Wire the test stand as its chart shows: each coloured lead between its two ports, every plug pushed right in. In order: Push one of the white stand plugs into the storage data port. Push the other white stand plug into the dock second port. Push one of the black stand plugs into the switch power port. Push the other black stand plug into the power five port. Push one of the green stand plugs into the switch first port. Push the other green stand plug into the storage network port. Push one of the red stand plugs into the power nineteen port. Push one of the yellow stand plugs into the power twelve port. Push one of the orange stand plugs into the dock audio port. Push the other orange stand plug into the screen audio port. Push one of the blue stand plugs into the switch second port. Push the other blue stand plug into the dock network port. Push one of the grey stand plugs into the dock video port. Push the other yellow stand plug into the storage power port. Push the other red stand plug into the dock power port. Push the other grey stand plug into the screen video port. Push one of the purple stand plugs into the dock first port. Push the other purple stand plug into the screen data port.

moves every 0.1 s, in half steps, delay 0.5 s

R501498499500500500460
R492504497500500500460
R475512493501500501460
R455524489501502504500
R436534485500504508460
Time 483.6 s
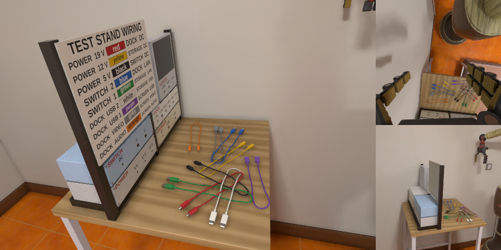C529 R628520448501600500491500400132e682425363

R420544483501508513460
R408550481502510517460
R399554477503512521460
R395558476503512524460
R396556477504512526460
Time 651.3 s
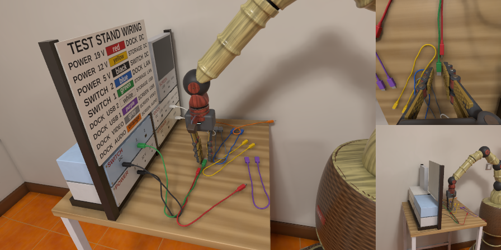C529 R503625421502600505405501530023e577486396

R501508501
R501506501
R503504500
R503504500
R503504500
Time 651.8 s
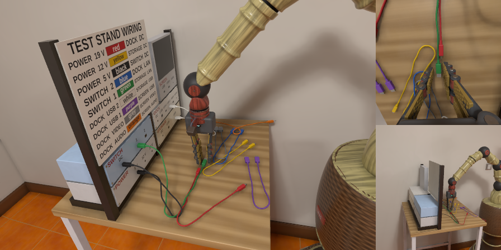C529 R502627421502600505405500533023e576487396

R503504500
R501504499
R503496500
hold
hold
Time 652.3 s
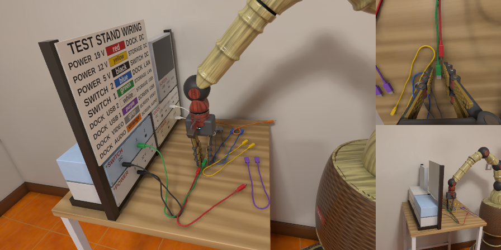C529 R503629421502600505405500533023e575488397

R501498499
hold
hold
R500496497
R499496493
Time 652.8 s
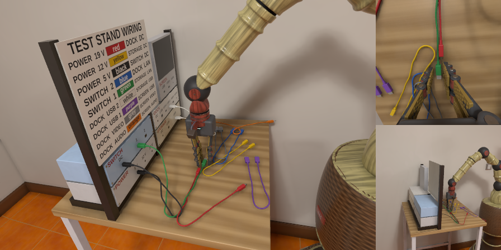C529 R503629421502600505405500533023e575488397

R499496490
R499496490503500500500
R499494490511500498500
R499492487520500493500
R499492487529500490500
R498494491530500489500
R499496496520500493500
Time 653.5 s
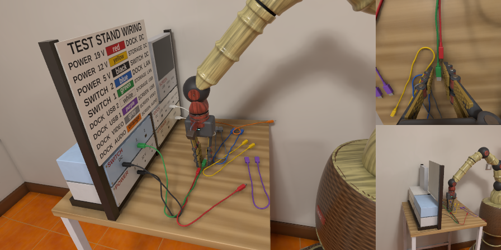C529 R502629420502600505406500533023e575488396

hold
R503498500501500501500
hold
hold
hold
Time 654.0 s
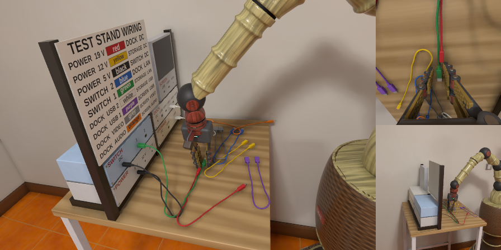C529 R501628417509596525406500533023e571490389

R501496504
R503496506500500500477
hold
R503498503
hold
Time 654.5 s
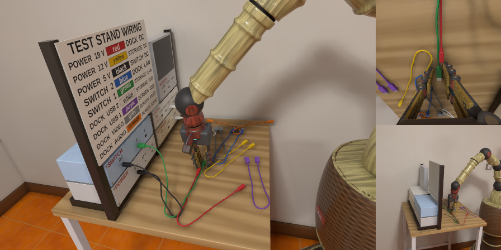C529 R501628417509596527405499533023e571490388

hold
hold
hold
hold
hold
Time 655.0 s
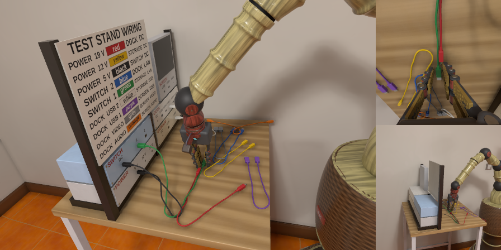C529 R501628418509596527406499533015e571490389

hold
R505482509
R508464517
R506440522
R503426524500496500500
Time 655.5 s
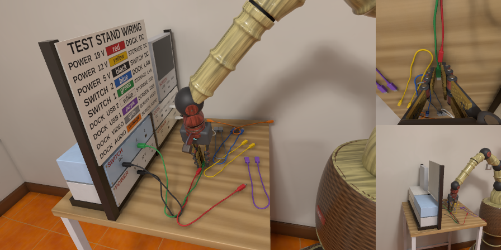C529 R501628418509596527405499533013e571490389

R492424536499474499500
R486434553499450499500
R482452564500438500500
R481466565501436501500
R482480564501434501500
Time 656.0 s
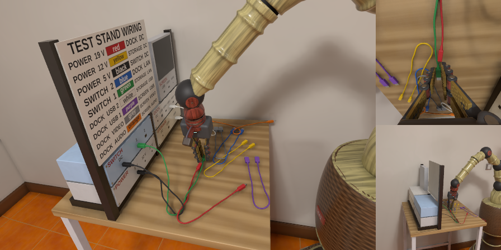C529 R502620421508596527405499532013e577485389

R484492563500434500500
R485502561500434500500
R484506560501434501500
R482510561501434501500
R482510561501434501500
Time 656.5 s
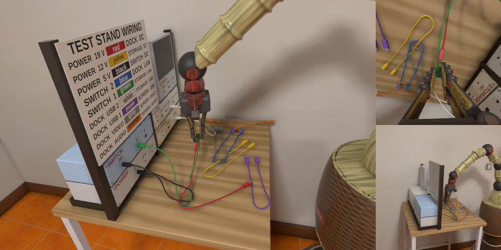C529 R498607435496596527401500486013e584480394

R481512563501436501500
R480514561501438501500
R476514557503444500500
R470514551503452500500
R465512539501466501500
